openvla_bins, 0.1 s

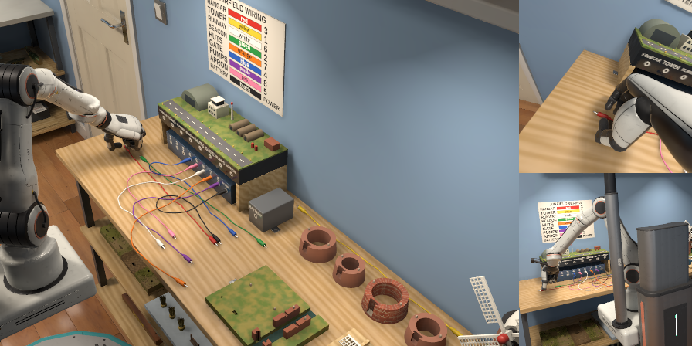R -484 -94 2118, -14 64 76, 89 -26 38, 11, tips 24 44 155, 25 90 157, 9 62 105, -14 57 94, -30 55 84. Base. Camera 1181, 0 -81 -59

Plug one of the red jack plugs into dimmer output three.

128 128 128 128 128 128 21 128 128 128 128 128 128 128 128 128 128 128 128 128 128 128 128 128 128
